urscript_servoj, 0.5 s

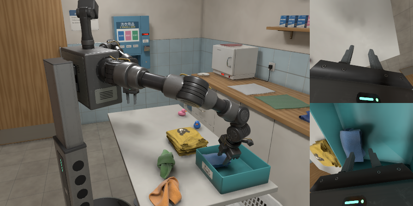R joints 84 76 -119 69 -48 36 -71, 417 -610 884, 14 42 -90, -29 -85 -44, 41. L joints 96 32 -116 123 -68 -8 29, 419 220 942, 0 0 -100, -50 87 0, 44. Torso joints 810. Base. Camera -433 -1229 1533, 56 76 -34, 80 -60 -2
servoj([1.4621, 1.3210, -2.0745, 1.2089, -0.8405, 0.6198, -1.2372]) # right
rq_move(159) # right
servoj([1.6797, 0.5542, -2.0291, 2.1509, -1.1781, -0.1372, 0.5001]) # left
rq_move(152) # left
set_torso([0.810])
set_base([0.000, 0.000, 0.0000])

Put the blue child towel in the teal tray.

servoj([1.3219, 1.2991, -2.0566, 1.0824, -0.6893, 0.8432, -1.2406]) # right
rq_move(171) # right
set_base([0.000, 0.000, 0.0003])
